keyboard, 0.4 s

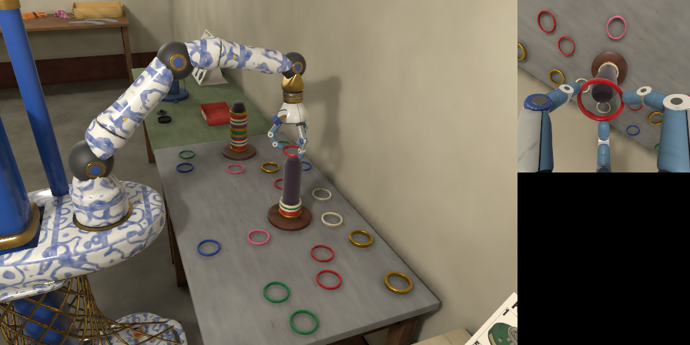R 115 576 1088, 5 99 -12, -40 13 91, 62, tips 0 -47 149, 30 20 134, -30 17 133. Base. Camera 837, 1 52 85, 100 -2 0

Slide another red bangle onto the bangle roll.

> d1 f26 s1 i1 x15
